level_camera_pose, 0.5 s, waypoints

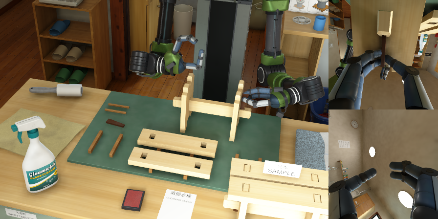R 136 704 1384, 76 -65 -7, -59 -73 36, 26, tips 0 -22 130, 12 20 130, -12 21 130. L 315 895 1345, -92 23 31, -32 -2 -95, 2, tips 0 9 145, 12 -10 146, -12 -9 146. Base. Camera 1058, 1 58 82, 100 -2 0
R534676596576435493441427536026t500500500i500500500m500500500 L579724586408523531468498405002t500500500i500500500m500500500 B500500500

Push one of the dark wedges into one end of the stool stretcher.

Rt500499500 L578730587408527530468496405000t500477488i500521489m500523487
